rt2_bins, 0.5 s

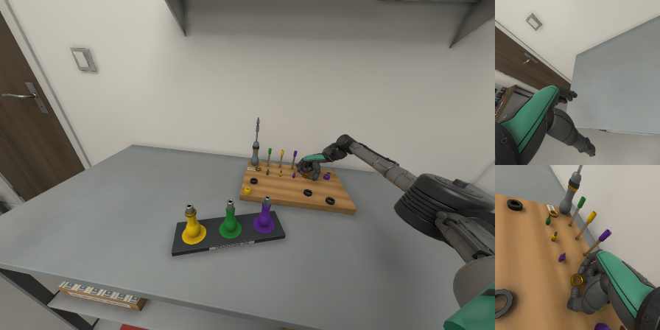R 626 -506 22, -4 13 -99, 96 28 0, 15, tips 17 25 106, 17 66 108, 7 43 74, -10 40 66, -22 39 59. L 506 329 287, 0 0 -100, -100 0 0, 96, tips 15 12 123, 21 -106 124, 4 -106 125, -13 -107 122, -28 -104 102. Base. Head -20 23. Camera 153 -32 437, 80 -32 -51, -35 -94 5

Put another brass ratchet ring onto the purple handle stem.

0 126 131 139 128 128 128 255 128 131 127 129 125 126 128 128 126 129 128 126 129 129 126 128 128 128 128 128 128 0 128 128 128 128 128 128 128 128 128 128 128 128 128 128 128 128 128 128 128 128
